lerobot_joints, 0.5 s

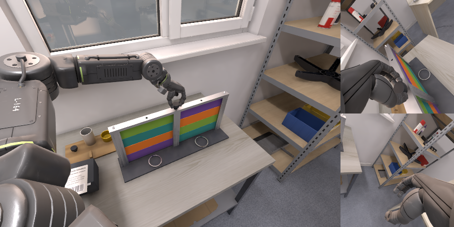R joints 105 76 -85 112 82 -75 32, 503 -333 392, 0 0 -100, 100 10 0, 40, tips 13 12 105, 20 66 105, 5 65 105, -8 34 55, -18 33 50. L joints 110 67 -117 97 95 -44 1, 559 321 261, -1 1 -100, -89 45 2, 22, tips 15 -22 104, 20 -56 105, 5 -57 105, -8 -33 50, -18 -34 45. Torso joints 740. Base. Head 34 41. Camera 122 47 668, 62 43 -66, 57 -82 0
{"right_j1.pos": 105.1, "right_j2.pos": 75.8, "right_j3.pos": -85.0, "right_j4.pos": 111.6, "right_j5.pos": 81.8, "right_j6.pos": -75.3, "right_j7.pos": 31.6, "right_grip.pos": 50, "right_thumb_x.pos": 12.6, "right_thumb_y.pos": 12.4, "right_thumb_z.pos": 104.6, "right_index_x.pos": 19.8, "right_index_y.pos": 65.6, "right_index_z.pos": 105.4, "right_middle_x.pos": 5.2, "right_middle_y.pos": 65.4, "right_middle_z.pos": 105.4, "right_ring_x.pos": -8.1, "right_ring_y.pos": 33.8, "right_ring_z.pos": 55.4, "right_little_x.pos": -18.2, "right_little_y.pos": 33.0, "right_little_z.pos": 49.8, "left_j1.pos": 109.6, "left_j2.pos": 66.9, "left_j3.pos": -117.1, "left_j4.pos": 96.9, "left_j5.pos": 95.3, "left_j6.pos": -44.0, "left_j7.pos": 1.4, "left_grip.pos": 27, "left_thumb_x.pos": 15.0, "left_thumb_y.pos": -22.3, "left_thumb_z.pos": 104.2, "left_index_x.pos": 19.8, "left_index_y.pos": -56.3, "left_index_z.pos": 104.9, "left_middle_x.pos": 5.2, "left_middle_y.pos": -57.1, "left_middle_z.pos": 104.6, "left_ring_x.pos": -8.3, "left_ring_y.pos": -33.5, "left_ring_z.pos": 49.8, "left_little_x.pos": -17.9, "left_little_y.pos": -33.5, "left_little_z.pos": 45.1, "t1.pos": 740.3, "forward.pos": 0.0, "left.pos": 0.0, "turn_left.pos": 0.0, "pan.pos": 34.5, "tilt.pos": 41.4}

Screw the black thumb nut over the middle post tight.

{"right_j1.pos": 105.2, "right_j2.pos": 75.8, "right_j3.pos": -85.0, "right_j4.pos": 111.6, "right_j5.pos": 81.8, "right_j6.pos": -75.3, "right_j7.pos": 31.6, "right_grip.pos": 50, "right_thumb_x.pos": 12.7, "right_thumb_y.pos": 12.5, "right_thumb_z.pos": 104.6, "right_index_x.pos": 19.7, "right_index_y.pos": 65.5, "right_index_z.pos": 105.3, "right_middle_x.pos": 5.1, "right_middle_y.pos": 65.4, "right_middle_z.pos": 105.4, "right_ring_x.pos": -8.1, "right_ring_y.pos": 33.8, "right_ring_z.pos": 55.2, "right_little_x.pos": -17.8, "right_little_y.pos": 32.9, "right_little_z.pos": 49.2, "left_j1.pos": 97.4, "left_j2.pos": 60.0, "left_j3.pos": -103.5, "left_j4.pos": 75.3, "left_j5.pos": 128.1, "left_j6.pos": -64.3, "left_j7.pos": -63.2, "left_grip.pos": 9, "left_thumb_x.pos": 12.8, "left_thumb_y.pos": -38.5, "left_thumb_z.pos": 99.2, "left_index_x.pos": 18.7, "left_index_y.pos": -49.5, "left_index_z.pos": 103.6, "left_middle_x.pos": 5.1, "left_middle_y.pos": -48.7, "left_middle_z.pos": 102.1, "left_ring_x.pos": -8.4, "left_ring_y.pos": -34.5, "left_ring_z.pos": 48.5, "left_little_x.pos": -18.1, "left_little_y.pos": -34.4, "left_little_z.pos": 43.0, "t1.pos": 740.3, "forward.pos": -0.1, "left.pos": 0.1, "turn_left.pos": 0.0, "pan.pos": 34.4, "tilt.pos": 41.4}
